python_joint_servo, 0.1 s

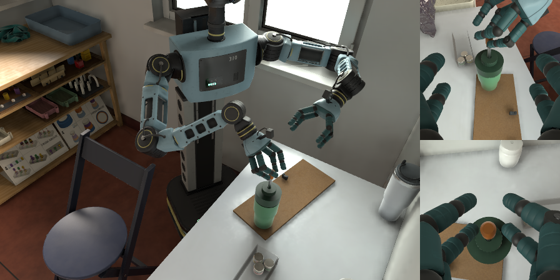R joints 53 27 -47 113 -146 81 -55, 572 -39 283, 70 32 -64, 41 -91 0, 26, tips 19 -21 131, 19 21 131, -19 21 131, -19 -21 131. L joints 76 60 -65 104 -58 54 -131, 522 101 349, 24 -84 -49, -96 -27 0, 92, tips 19 54 131, 19 -54 131, -19 -54 131, -19 54 131. Torso joints 664. Base. Camera 1160 -525 1066, -68 31 -67, 41 91 1
right.servo_j([0.932, 0.468, -0.824, 1.967, -2.548, 1.422, -0.959])
right.gripper.move(0.026)
right.move_thumb(0.019, -0.021, 0.131)
right.move_index(0.019, 0.021, 0.131)
right.move_middle(-0.019, 0.021, 0.131)
right.move_ring(-0.019, -0.021, 0.131)
left.servo_j([1.330, 1.046, -1.134, 1.807, -1.014, 0.938, -2.279])
left.gripper.move(0.092)
left.move_thumb(0.019, 0.054, 0.131)
left.move_index(0.019, -0.054, 0.131)
left.move_middle(-0.019, -0.054, 0.131)
left.move_ring(-0.019, 0.054, 0.131)
torso.move(0.664)
base.move(0.000, 0.000, 0.000)

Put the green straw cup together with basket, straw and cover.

right.servo_j([0.954, 0.461, -0.816, 1.969, -2.532, 1.446, -0.958])
right.gripper.move(0.015)
right.move_thumb(0.019, -0.015, 0.131)
right.move_index(0.019, 0.015, 0.131)
right.move_middle(-0.019, 0.017, 0.131)
right.move_ring(-0.019, -0.017, 0.131)
left.servo_j([1.329, 1.047, -1.134, 1.807, -1.014, 0.937, -2.280])
left.move_index(0.019, -0.055, 0.131)
left.move_middle(-0.019, -0.055, 0.131)
